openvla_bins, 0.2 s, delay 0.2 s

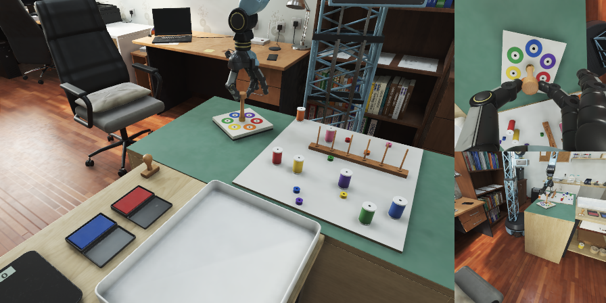R 61 -232 1177, 2 83 56, 82 -34 47, 26, tips 0 -26 175, 30 98 175, 0 24 177, -30 97 176. Base. Camera 1390, -2 -83 -56

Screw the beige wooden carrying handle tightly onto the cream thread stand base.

128 128 128 128 128 128 20 128 128 128 128 128 128 128 128 128 128 128 128 128 128 128
